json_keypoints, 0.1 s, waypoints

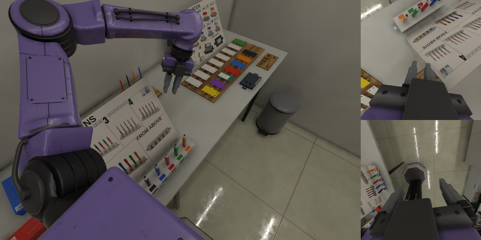R 380 -187 417, 0 0 -100, 0 -100 0, 94. L 458 344 233, -35 10 -93, -66 68 32, 22. Base. Head 36 54. Camera 109 43 674, 48 35 -81, 59 -81 0
{"right": {"points": [379.5, -187.5, 536.8, 379.6, -130.4, 416.8, 379.8, -244.4, 416.7]}, "left": {"points": [499.8, 331.1, 345.0, 444.2, 358.1, 240.0, 471.9, 329.1, 226.4]}, "base": [0.0, 0.0, 0.000], "head": [0.629, 0.942]}

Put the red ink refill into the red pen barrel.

{"right": {"points": [380.8, -187.7, 536.2, 380.9, -130.6, 416.3, 381.0, -244.6, 416.1]}, "left": {"points": [533.6, 423.4, 347.1, 475.1, 449.7, 243.5, 514.1, 443.2, 228.4]}, "head": [0.626, 0.941]}
